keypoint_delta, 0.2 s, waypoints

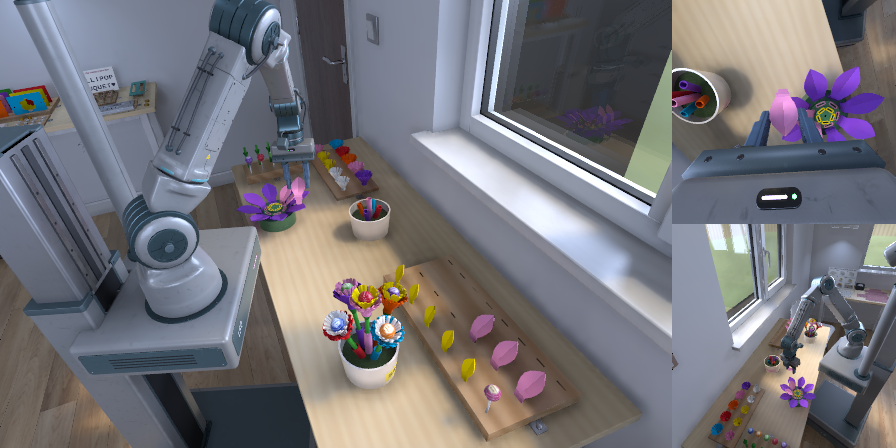R -156 575 990, 1 99 -12, -100 1 4, 39. Base. Camera 704, -5 59 81, 100 9 0

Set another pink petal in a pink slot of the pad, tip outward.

R410516591503500509515500478 B500500500
